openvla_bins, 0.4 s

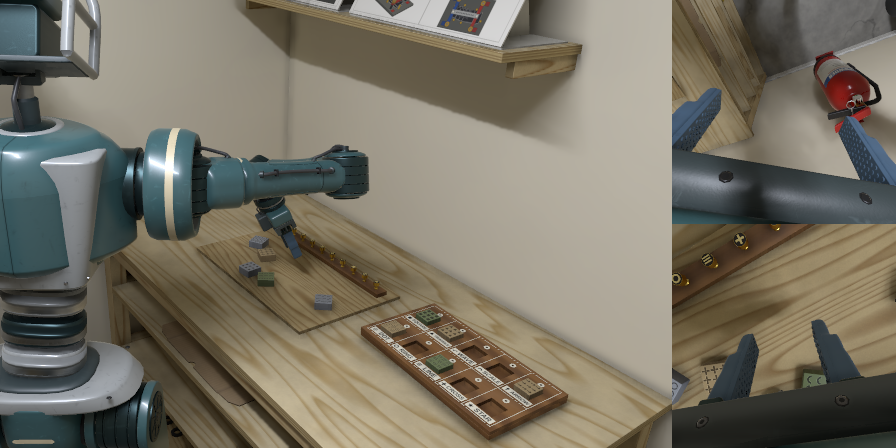R -102 54 1649, 33 80 50, 36 39 -85, 51. L -638 -278 1312, -5 91 41, -100 -2 -8, 110. Base. Camera 1688, 5 -91 -41

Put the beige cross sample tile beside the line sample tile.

89 117 175 127 134 131 117 128 128 128 128 128 128 255 128 128 128
